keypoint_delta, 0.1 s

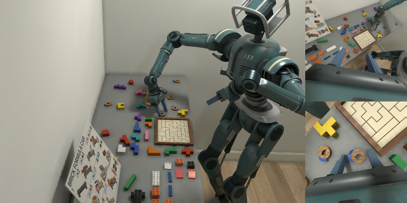R 97 1120 1805, 38 90 -22, -51 0 -86, 63. L 289 741 1312, -50 71 50, 71 0 70, 62. Base. Camera 1135, 2 50 87, 100 -3 0

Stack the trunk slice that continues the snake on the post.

R500500500489500482511500518 L500500500 B500500500
